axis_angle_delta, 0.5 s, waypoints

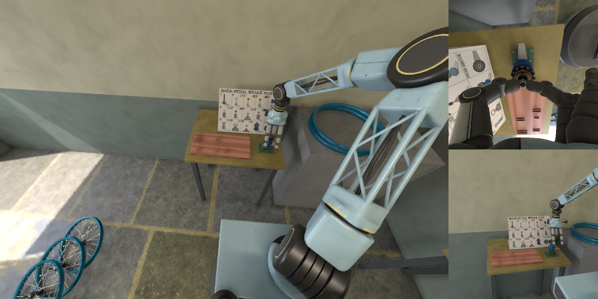R 713 -16 146, 0 0 -100, -99 13 0, 10, tips 0 -18 158, 30 120 161, 0 15 160, -30 117 164. Camera 14 209 867, 61 5 -79, 8 -100 0

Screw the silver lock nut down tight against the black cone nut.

position: 0.1 0.1 0.0; rotation: 0.00 0.00 -1.00 42.0; gripper: 0.0; thumb: 0.0 0.4 -0.2; index: 0.0 -1.5 1.0; middle: 0.0 -0.8 -0.4; ring: 0.0 -0.9 0.6
